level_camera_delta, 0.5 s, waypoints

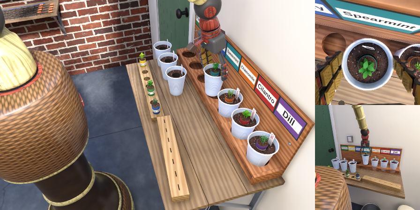R 194 551 740, 22 97 12, 48 1 -88, 88. Base. Camera 722, -4 70 71, 100 6 0

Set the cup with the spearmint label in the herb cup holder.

R507502502500499499495 B500500500
